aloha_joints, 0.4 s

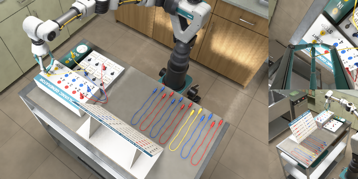R joints 109 25 -100 36 97 -91 -95, 808 -376 144, 12 -3 -99, -27 96 -7, 2, tips 0 -8 199, 4 2 200, -8 5 200. Torso joints 275. Base. Camera 1078 501 1157, -41 -36 -84, -67 74 1
[1.908, 0.432, -1.740, 0.634, 1.693, -1.584, -1.659, 0.01, 0.000, -0.008, 0.199, 0.004, 0.002, 0.200, -0.008, 0.005, 0.200, 0.275, 0.000, 0.000, 0.000]

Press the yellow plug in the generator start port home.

[1.877, 0.452, -1.737, 0.672, 1.683, -1.551, -1.641, 0.00, 0.000, 0.000, 0.197, -0.006, -0.004, 0.196, 0.001, -0.001, 0.196, 0.274, 0.000, 0.000, 0.000]
